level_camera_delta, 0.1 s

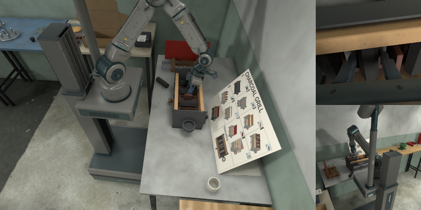R 169 768 735, -26 96 -5, -8 -8 -99, 43. Base. Camera 857, 0 77 64, 100 0 0

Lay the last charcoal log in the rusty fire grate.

R499476501500501499507 B500500500
